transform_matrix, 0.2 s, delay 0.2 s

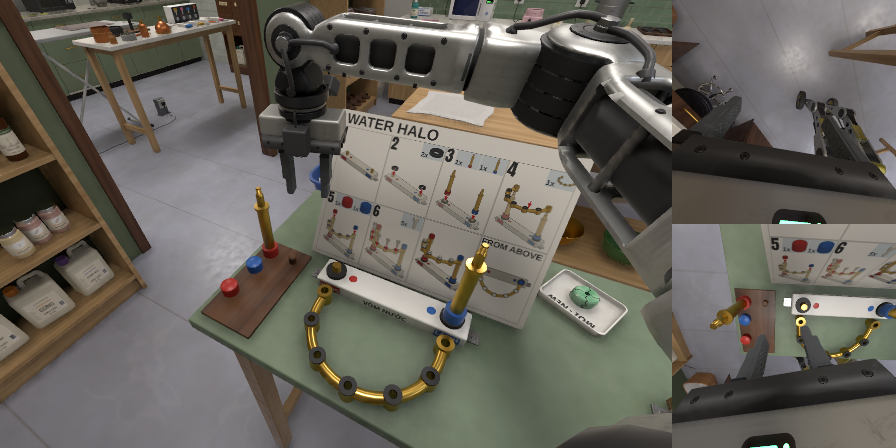R 513 -151 1063, -1 0 -100, -56 -83 0, 45. L 342 455 1150, 0 0 -100, 0 -100 0, 110. Base. Head -23 41. Camera 118 -33 1344, 69 -29 -66, -39 -92 0
right matrix: 0.826 -0.564 -0.007 0.513 -0.564 -0.826 0.002 -0.151 -0.006 0.002 -1.000 1.063; gripper: 0.045
left matrix: 1.000 0.002 0.001 0.342 0.002 -1.000 0.001 0.455 0.001 -0.001 -1.000 1.150; gripper: 0.110
base: 0.000 0.000 0.000
head: -0.400 0.722

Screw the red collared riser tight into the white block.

right matrix: 0.956 -0.293 0.003 0.572 -0.293 -0.956 0.004 -0.101 0.002 -0.005 -1.000 1.056
left matrix: 1.000 0.002 0.001 0.342 0.002 -1.000 0.000 0.455 0.001 0.000 -1.000 1.150
head: -0.398 0.722
